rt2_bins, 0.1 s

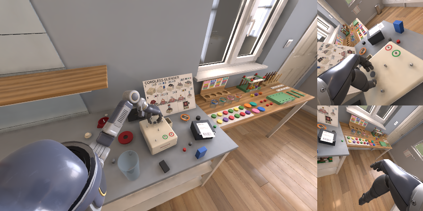R 400 -377 342, 0 0 -100, 100 0 0, 96, tips 15 -12 123, 21 106 124, 4 106 125, -13 107 122, -28 104 102. L 527 297 121, 0 0 -100, -73 69 0, 31, tips 15 -23 124, 24 -69 125, 6 -70 125, -10 -41 65, -22 -40 59. Base. Head 28 39. Camera 108 40 657, 68 37 -64, 48 -88 0

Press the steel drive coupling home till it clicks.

0 128 128 128 128 128 128 0 128 128 128 128 128 128 128 128 128 128 128 128 128 128 128 128 128 129 128 128 128 171 128 128 128 128 128 128 128 128 128 128 129 128 128 128 128 128 128 128 128 128
